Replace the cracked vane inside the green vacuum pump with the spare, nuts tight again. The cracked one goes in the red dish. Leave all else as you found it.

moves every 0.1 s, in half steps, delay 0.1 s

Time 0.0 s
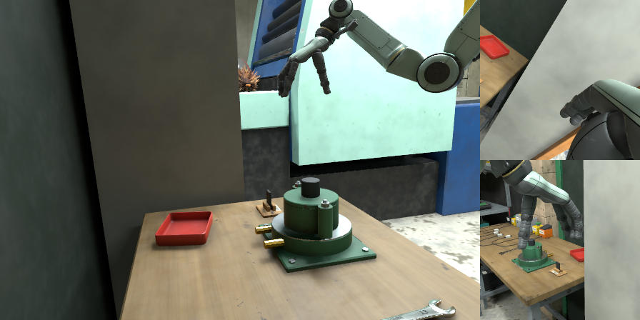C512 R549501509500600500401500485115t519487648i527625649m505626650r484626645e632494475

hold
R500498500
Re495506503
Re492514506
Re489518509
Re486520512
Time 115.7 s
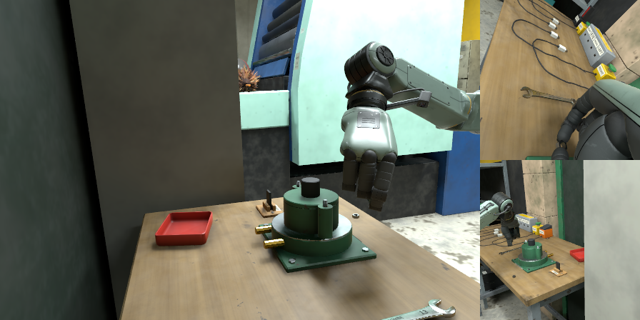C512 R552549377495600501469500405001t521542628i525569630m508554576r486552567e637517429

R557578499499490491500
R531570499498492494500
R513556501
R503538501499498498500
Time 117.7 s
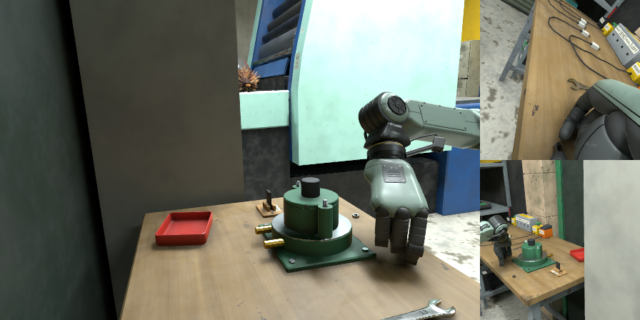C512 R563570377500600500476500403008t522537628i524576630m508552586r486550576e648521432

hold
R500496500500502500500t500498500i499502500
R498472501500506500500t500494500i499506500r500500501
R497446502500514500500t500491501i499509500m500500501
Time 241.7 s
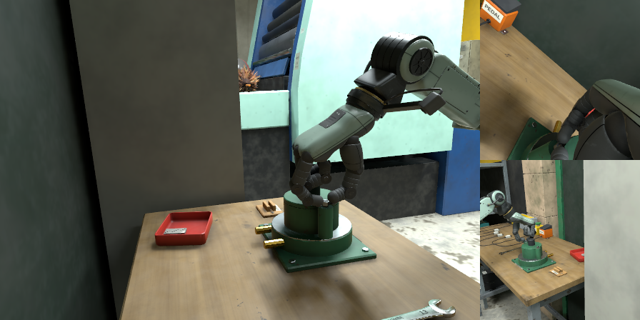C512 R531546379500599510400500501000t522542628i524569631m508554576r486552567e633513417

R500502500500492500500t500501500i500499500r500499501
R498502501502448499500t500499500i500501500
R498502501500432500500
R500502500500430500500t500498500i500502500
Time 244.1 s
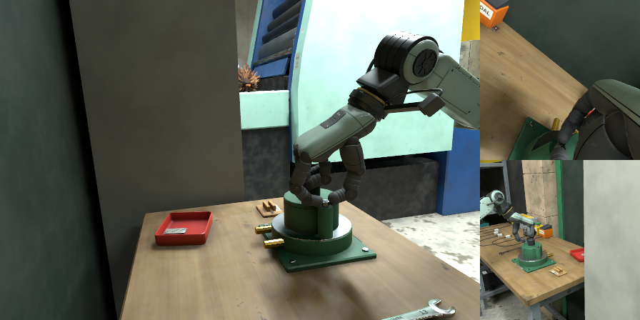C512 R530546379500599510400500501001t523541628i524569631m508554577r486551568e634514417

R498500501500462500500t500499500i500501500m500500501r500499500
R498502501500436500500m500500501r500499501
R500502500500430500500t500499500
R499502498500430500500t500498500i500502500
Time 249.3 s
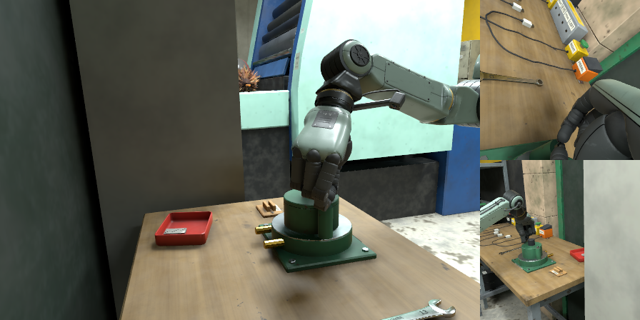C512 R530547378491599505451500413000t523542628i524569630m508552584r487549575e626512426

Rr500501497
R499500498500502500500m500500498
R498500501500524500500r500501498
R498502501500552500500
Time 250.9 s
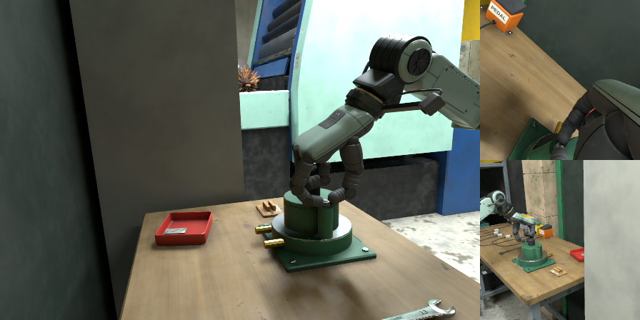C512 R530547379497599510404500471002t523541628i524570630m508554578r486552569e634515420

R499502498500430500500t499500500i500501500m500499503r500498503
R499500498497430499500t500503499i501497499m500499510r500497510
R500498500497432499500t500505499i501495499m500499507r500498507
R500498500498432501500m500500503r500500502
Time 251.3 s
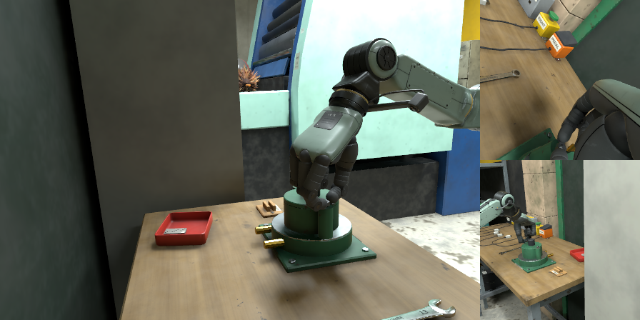C512 R530547378493599508427501432001t523541628i525570630m508552585r487549575e632514424

R499498498498446501500t500504499i500496498m500500497r500501497
R497498499497474499500t500504498i501495497m500500496r500500497
R497500499497508499500t500505498m500500496r500500497
R498500501500542500500m500500497r500501497
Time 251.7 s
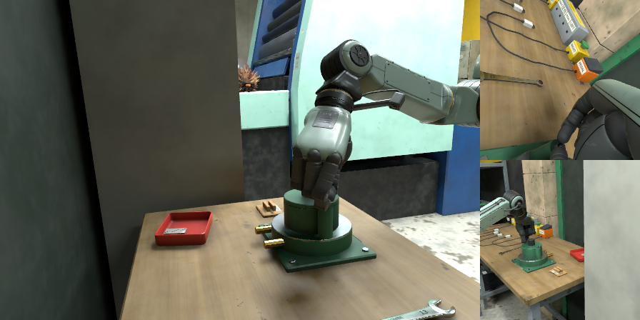C512 R530547378491599505447500415000t523542628i525569630m508552582r486549574e627512426

R500500500500560500500t500506498m500501497r500501497
R500502500500566500500t500506498i500494497m500501497r500501497
R498502501500568500500t500507498m500501497r500501497
R498500501501568502500
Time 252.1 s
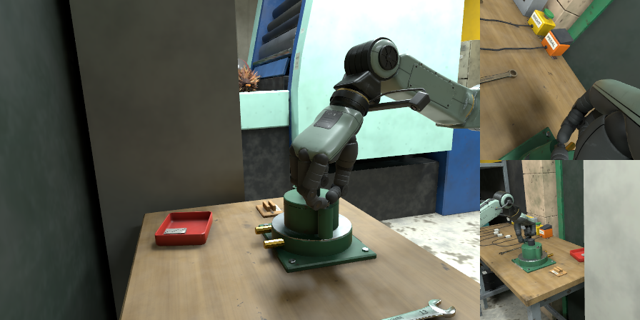C512 R530547378495599509417500445000t523542628i524569630m508553579r486551570e632514424

R498502501501568502500
R498502501500568500500i501493496m500500498r500500499
R499502503500568500500
R499502503501546502500t500504498i501496498m500500499
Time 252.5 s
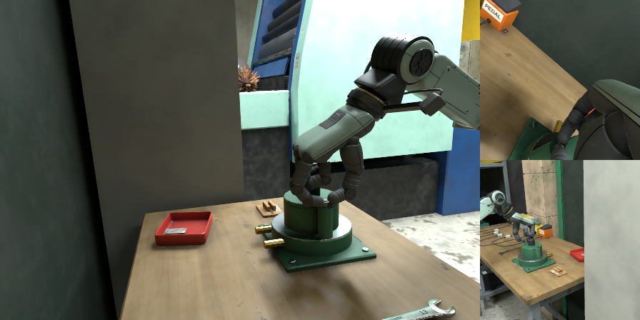C512 R531547379500599510400500494000t522542628i524569631m508554577r486551568e634514418

R498502501500492500500t500501500i500499500m500500501
R498502501500448500500t500499500i500501500r500500501
R498502501500432500500
R498502501500430500500t500499500i500502500
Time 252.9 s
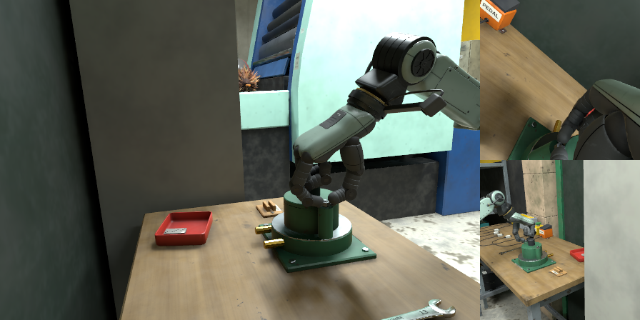C512 R530547379497599511403500476002t523541629i524570631m508554577r486551569e634515420

R499500498500430500500t500498500
R499500498499430498500t500502499i500498499m499499512r500497511
R499500498497430499500t500505498i501495498m500499510r500497509
R500498500497430499500t500505499m500499506r500499505
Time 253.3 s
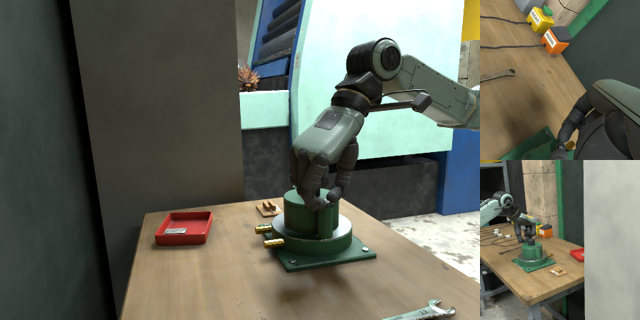C512 R530547378493599508428501431001t523541628i524570630m508552586r487548577e631514424

R500498500497438499500m500500498r500501498
R499498498498462501500t500504499m500500496r500500497
R497500499498494501500t500505499i501495498m500500496r500500497
R497500499497528499500t500505498m500500497r500500497
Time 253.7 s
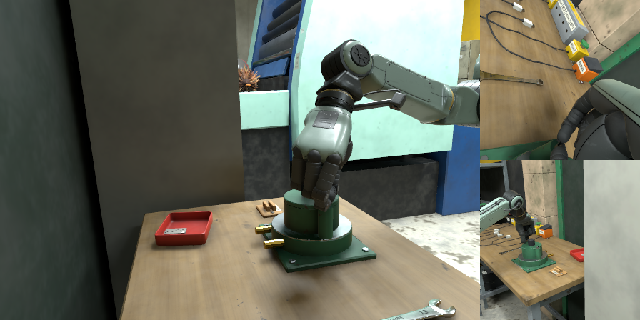C512 R530547378491599506450500413000t523542628i525570630m508552583r487549575e626512426

R498500501500554500500m500500497r500501497
R498500501500566500500t500506498i501494497m500501497r500501497
R498500501498568501500t500507497i501493496m500501497r500501497
R498502501498566501500
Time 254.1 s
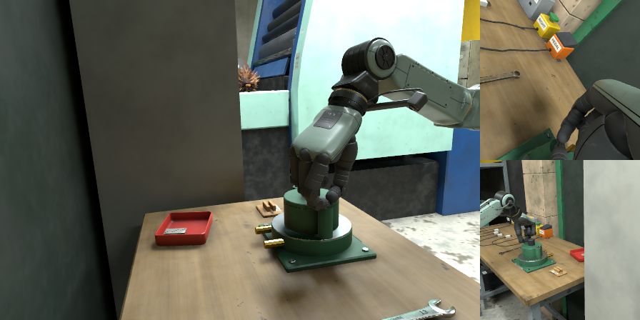C512 R530547378495599509416500446000t523542628i525570631m508553579r486550570e633515423

R498502501500566500500m500501497r500501498
R498502501502568499500
R498502501503570501500
R498500501501562502500t500506498i501494497r500501499
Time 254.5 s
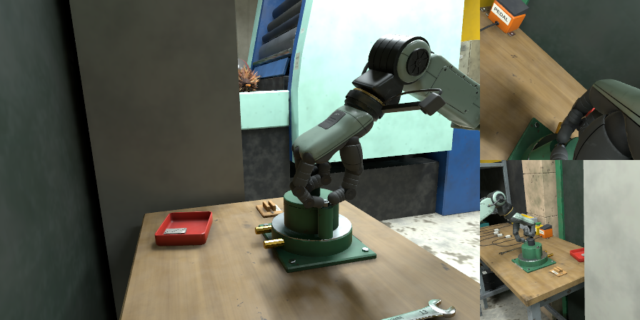C512 R531547379500599510400500495000t523542628i525570631m508554576r486551569e634514417

R498500501500516500500t500502499i500498499r500500499
R498502501500462500500t500499500i500501500m500500501r500500501
R498502501500434500500r500499501
R498502501500430500500t500499500i500502500
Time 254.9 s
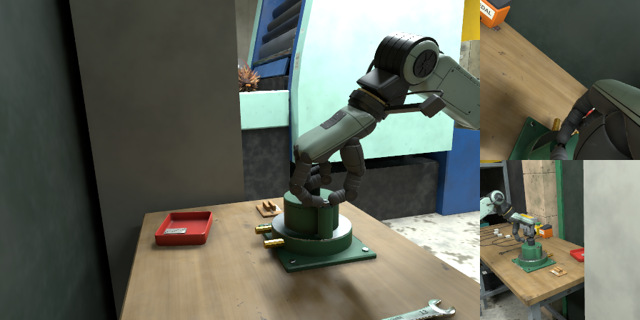C512 R530547379498599511402500481002t523541628i525570631m508554577r486551569e634514419

R500502500500430500500t500499500i500502500
R499500498499430498500t499501500i499499500m500498510r500498509
R499500498497432499500t499504499i500496499m500498511
R500500500497432499500m500499507r500499506
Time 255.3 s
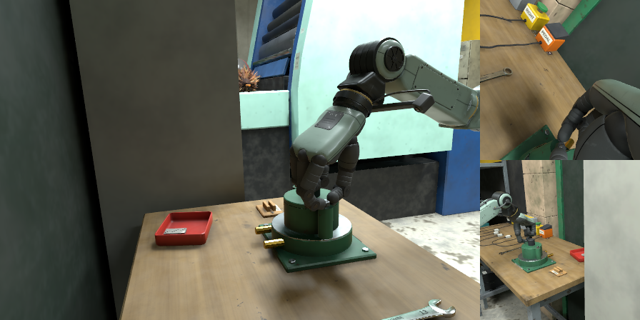C512 R530547378494599509420501440002t523541628i524571631m508552582r487549574e633515423

R498498501498432501500m500501500r500501499
R497498499498450501500t500504499i501496498m500500497r500500497
Rt500504499i501495498m500500496r500500497
Rm500500496r500500497
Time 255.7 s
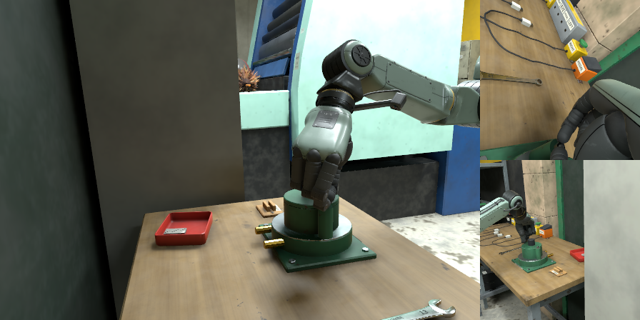C512 R530547378490599506451500413000t523542628i525569631m508552584r487549574e626512426

R499500498499498498500r500501497
Rm500501497
R500502500500500500500r500501498
R500502500500520500500
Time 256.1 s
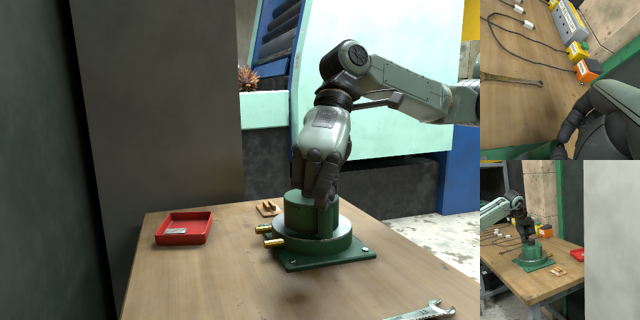C512 R530547378491599505451500413000t523542628i525569631m508553580r486550571e626511426

R498502501500548500500t500505498i501496497
R498502501500564500500
R500502500500568500500
R500502500501568502500
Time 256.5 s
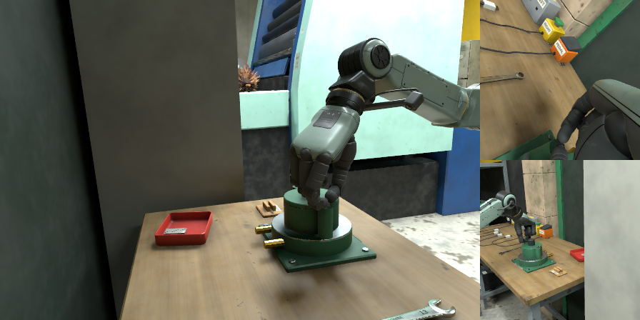C512 R530547378494600508419500441000t523542628i525569630m508553579r486550571e632514424

R498502501501568502500t500506498i500494497m500500498r500501499
R498502501500568500500
R498502501500568500500t500507497m500500498r500501498
R499502503503570501500
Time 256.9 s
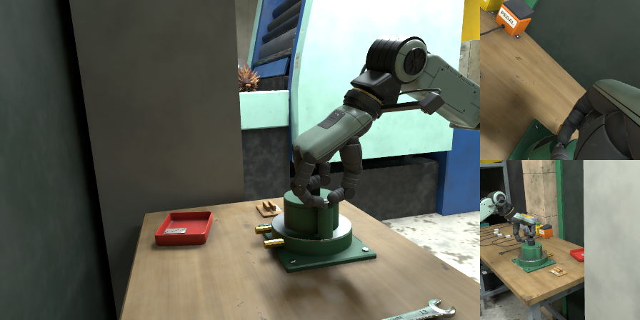C512 R530547379499600510401500490000t523542628i524569630m508554578r486551569e634514418

R498502501503538501500t500504498i500497498
R498502501500480500500t500500501i500499500m500500501r500500501
R498502501500442500500t500499500i500501500
R498502501500430500500
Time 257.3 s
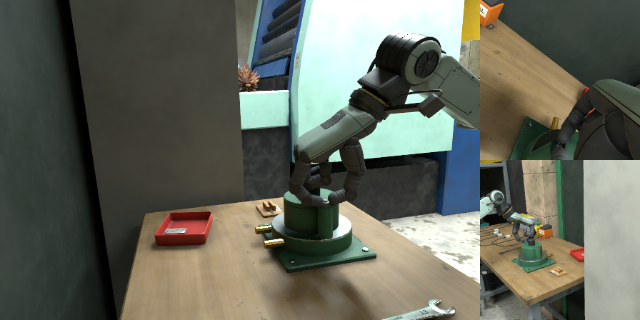C512 R530547379498599511401500486001t523541629i524569631m508553578r486551569e634514419

R500502500500430500500t500499500i500502500
R499502498500430500500t500498500i500502500
R499500498497430499500t500503499i500498499m500499511r500497510
R500498500497430499500t500505499i501496499m500499509r500497507
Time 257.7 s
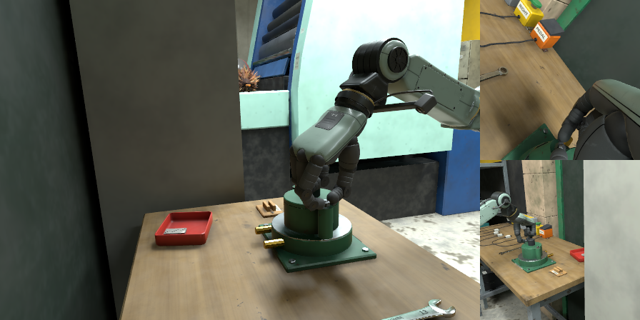C512 R530547378494599510417501444003t523540628i524571630m508553578r486551570e633515423

R500500500498432501500m500500504r500499504
R499500498498442501500i501496499m500500498r500501498
R499500498499468498500i500496498m500500496r500500497
R497500499499500498500m500500497r500500497
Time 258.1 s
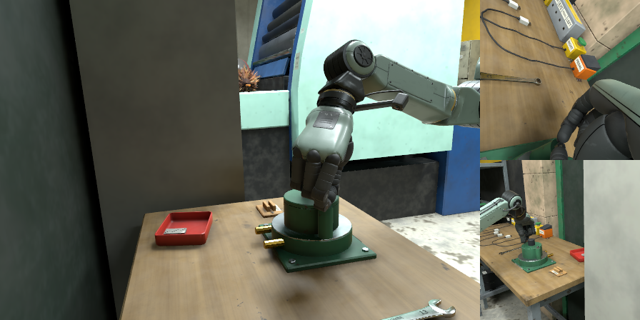C512 R530547378491599506450500413000t523542628i525569631m508552584r486549575e626512426

R497500499498534501500m500500497r500501497
R498500501498558501500
R498502501500566500500t500504498m500500498
R498502501500568500500
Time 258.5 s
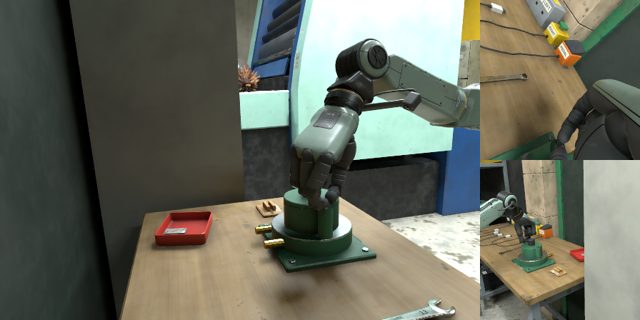C512 R530547378494599508422500437000t523542628i524569630m508552581r486550572e632514424

R498502501500568500500t500505498i501495498r500500499
R498502501501566502500
R500502500501568502500t500506498m500501499r500500498
R500502500500568500500i501494497m500501498
